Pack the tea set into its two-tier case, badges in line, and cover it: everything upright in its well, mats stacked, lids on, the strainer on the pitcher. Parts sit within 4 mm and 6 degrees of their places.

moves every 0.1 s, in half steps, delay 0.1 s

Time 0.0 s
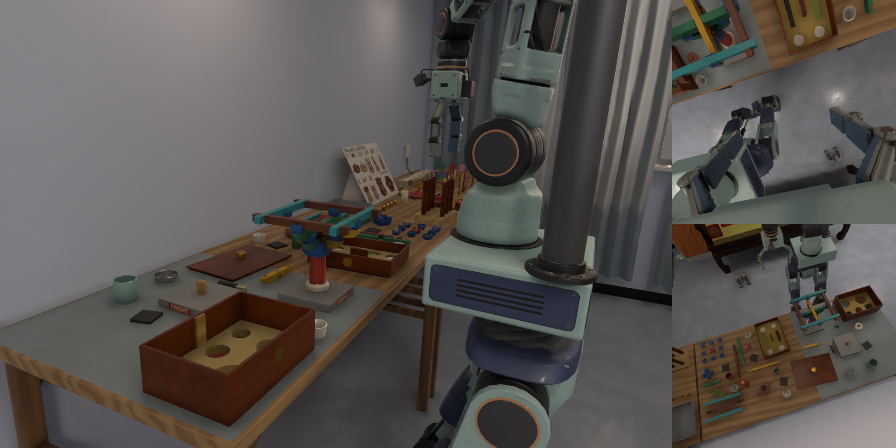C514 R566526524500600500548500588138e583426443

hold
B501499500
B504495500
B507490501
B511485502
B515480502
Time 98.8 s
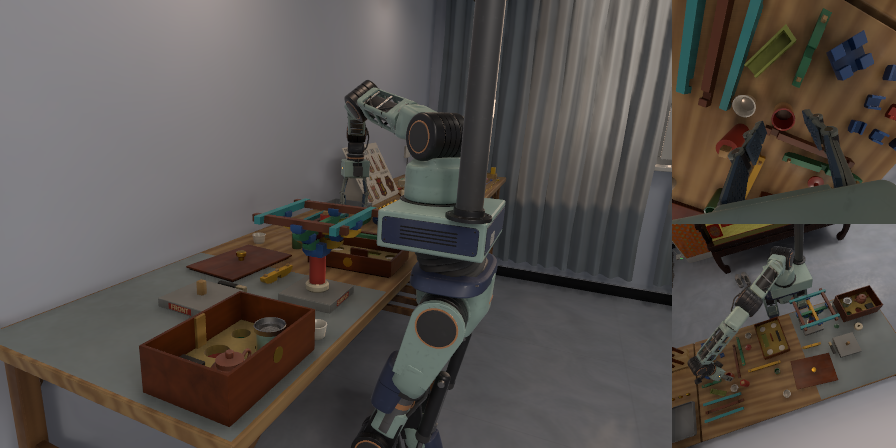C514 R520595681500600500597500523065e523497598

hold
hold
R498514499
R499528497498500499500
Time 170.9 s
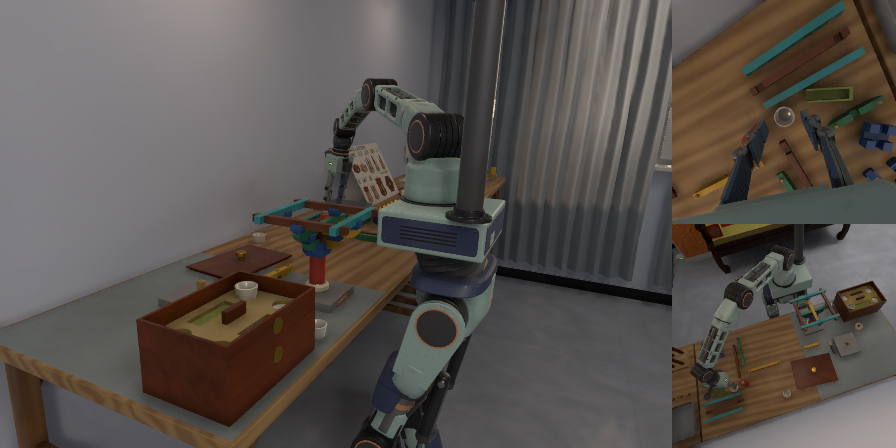C514 R501591687489599509566500575059e534493601

hold
hold
R501510498500494500500
R501520498500488500500
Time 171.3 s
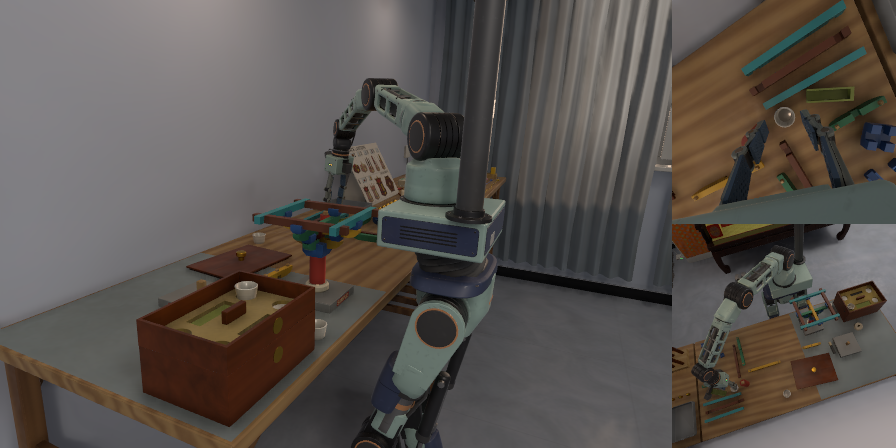C514 R501591687489599510566500575059e534493601

R502528496500482500500
R501528498500480500500
R503540499
R501550498500496500500
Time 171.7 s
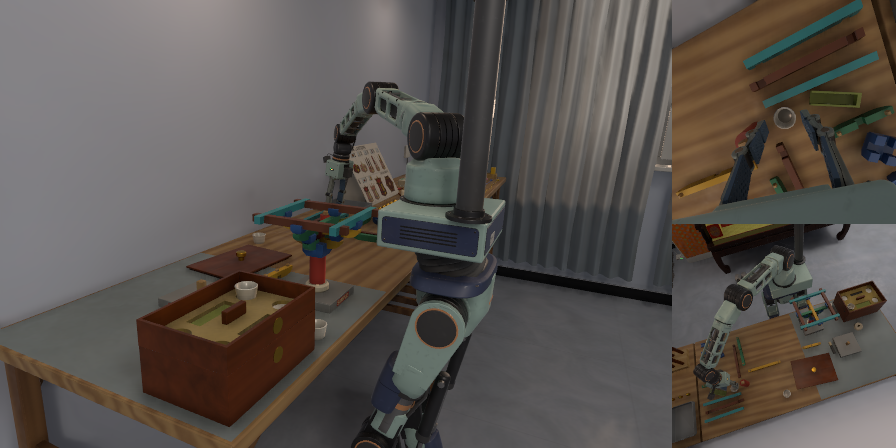C514 R502597686488599508556500583059e535498602

R498546499500498500500
R498532499
R500516500
hold
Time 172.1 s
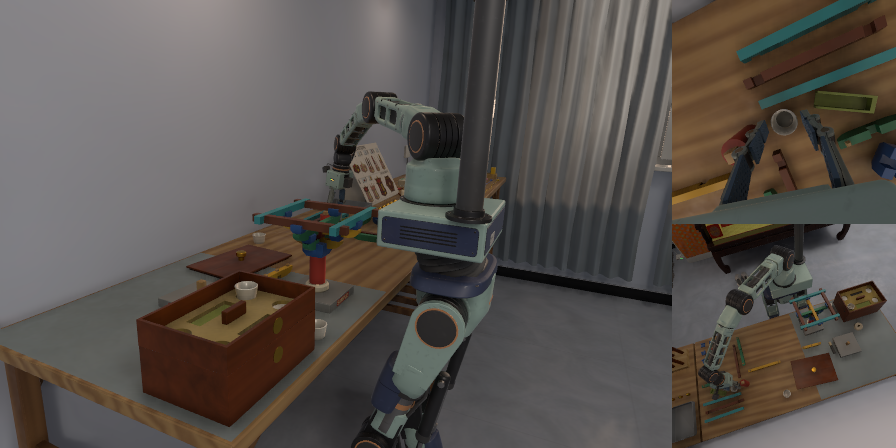C514 R502606686488599508555500584059e535502603

hold
R500500500500500500460
R500500500500500500460
R500500500500500500460
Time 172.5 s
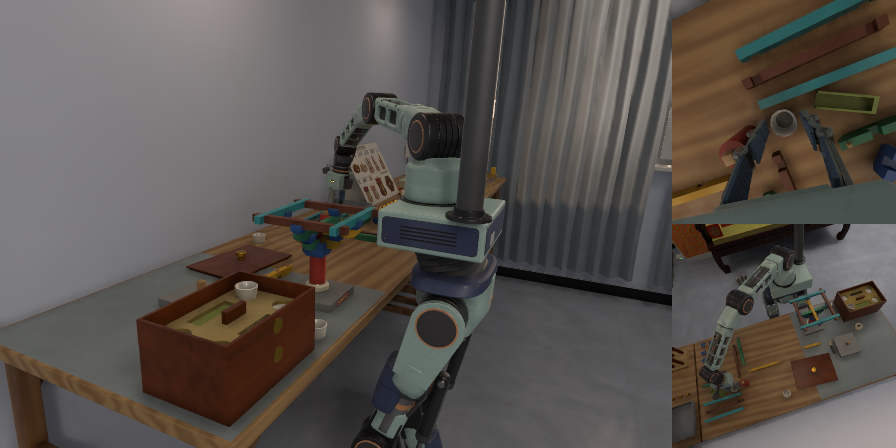C514 R502606686488599508555500584043e535503603

R500500500500500500460
R500500500500500500490
R500500500500500500490
R500500500500500500490
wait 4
R500478500
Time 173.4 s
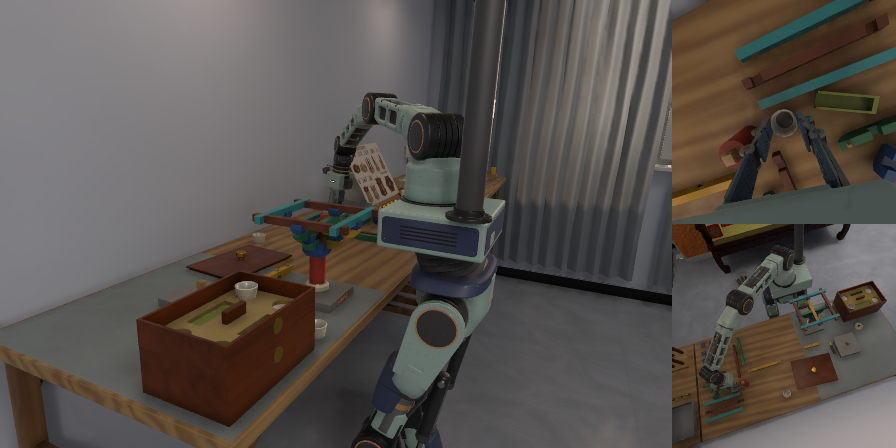C514 R502606686488599508555500584042e535503603

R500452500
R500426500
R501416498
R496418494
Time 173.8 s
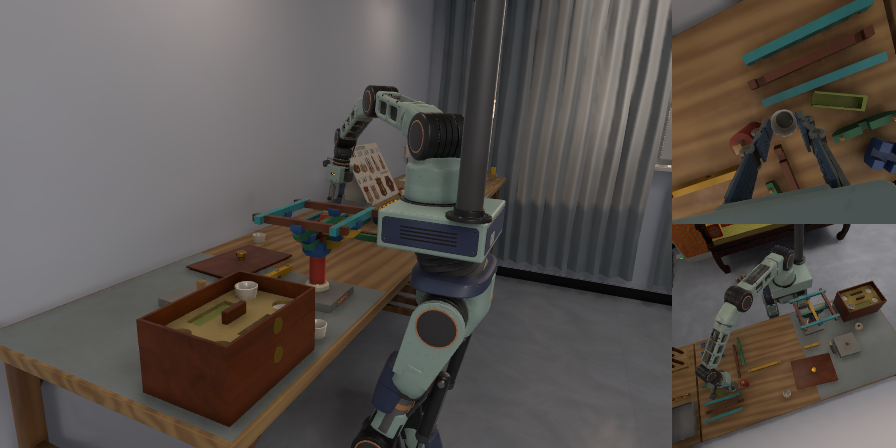C514 R502592686488599508555500584042e535493601

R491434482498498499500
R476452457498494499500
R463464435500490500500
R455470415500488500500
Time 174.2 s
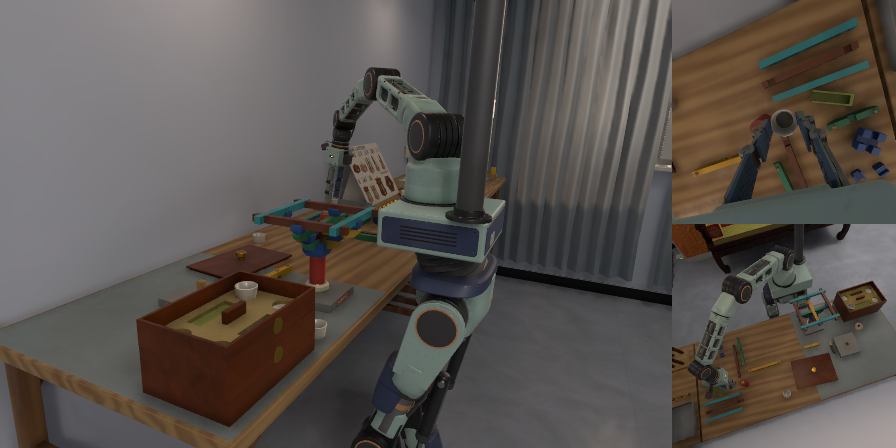C514 R498581680488599507552500585044e534478595

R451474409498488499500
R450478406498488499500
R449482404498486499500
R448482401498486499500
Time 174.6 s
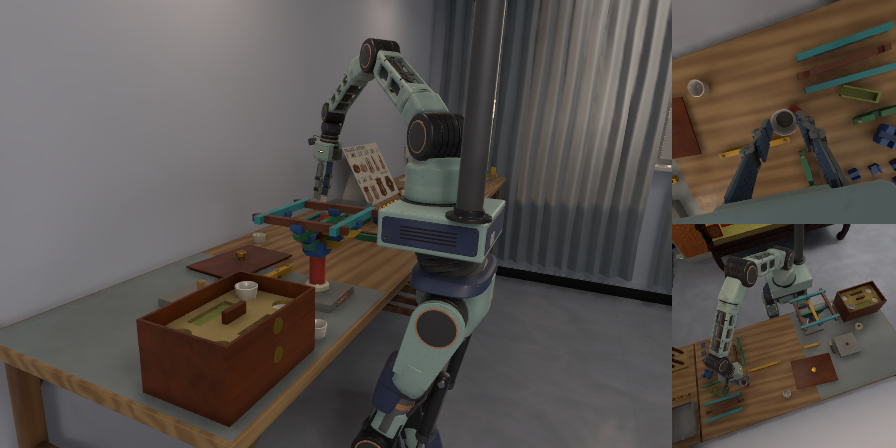C514 R487576660487599507544499590043e530463584

R450484402498486499500
R451486405498488499500
R452486403500488500500
R453486401500486500500
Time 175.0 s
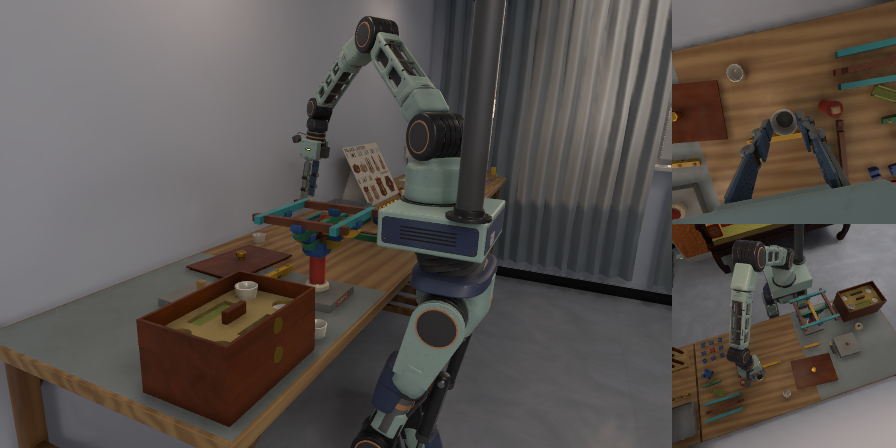C514 R477573639487599506535499594042e527453573

R453488401498486499500
R454490402498486499500
R457490401498486499500
R458490399497486501500
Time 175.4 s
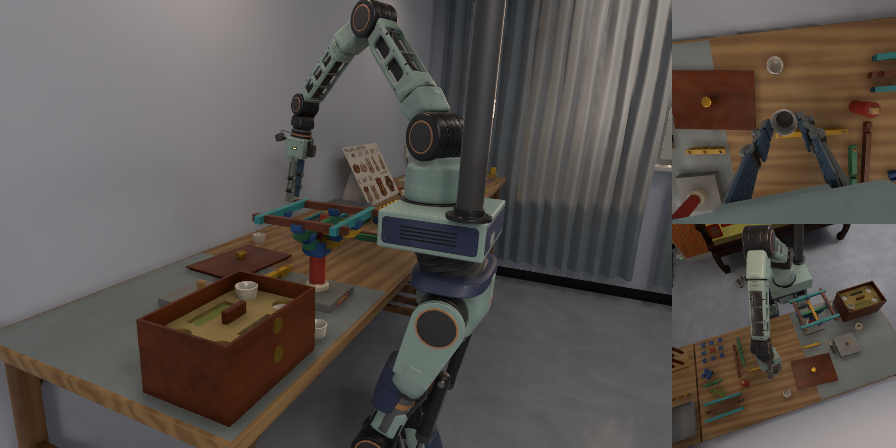C514 R467570617487599504525499597042e524446563

R460490400497488501500
R462490397500488500500
R463490397500486500500
R466492397498486499500
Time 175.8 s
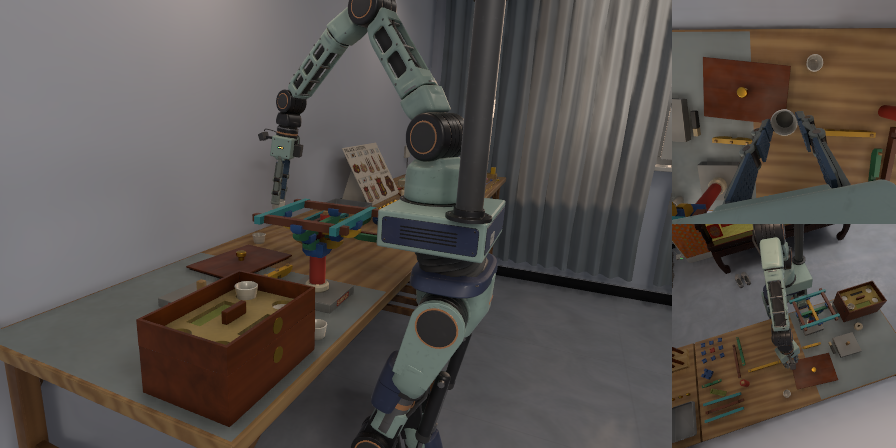C514 R458568595486599503516499599042e522442552

R466494397498486499500
R467494395500486500500
R470494394500486500500
R473492396497486501500
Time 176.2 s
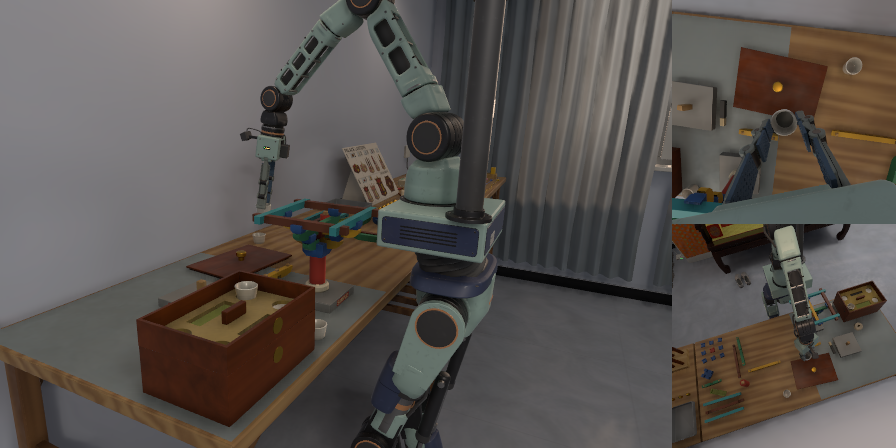C514 R451567572486599502505499600042e521439543

R476494395497486501500
R479494394498486499500
R479494394500486500500
R481496393500486500500
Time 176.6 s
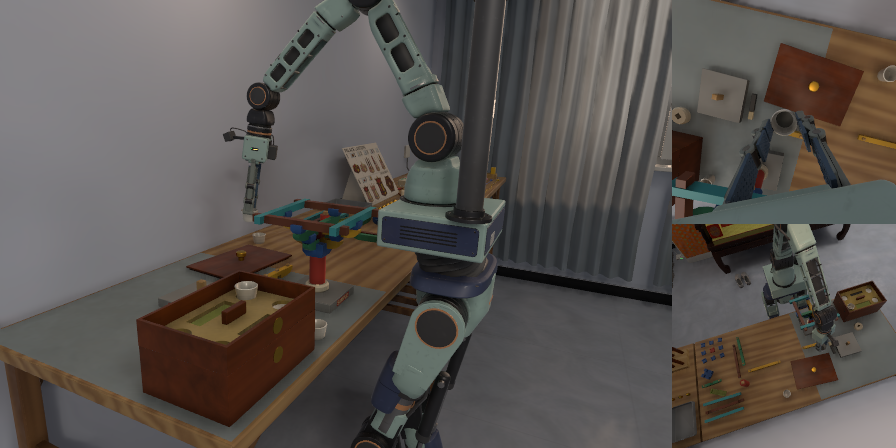C514 R446565549486599500495500600042e519437535

R483496389497486501500
R485496390497486501500
R488496392500486500500
R488498392500486500500
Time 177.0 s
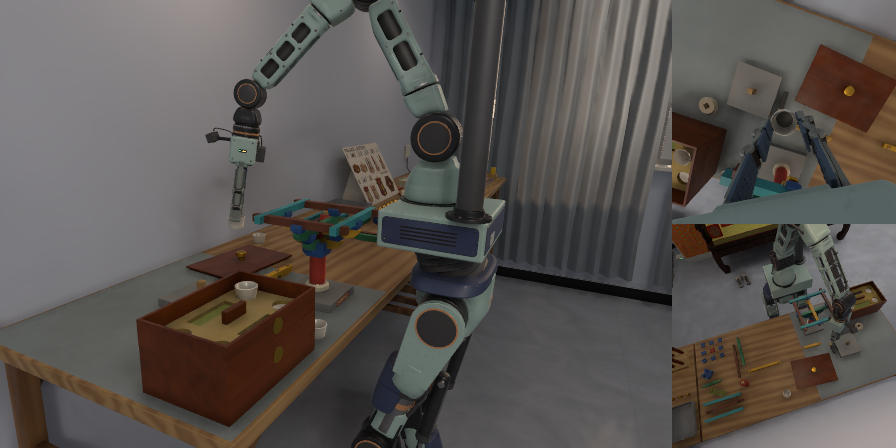C514 R442564522486599498483500599042e518437526

R490498393500488500500
R494498390498488499500
R496500389497486501500
R496500391499486502500
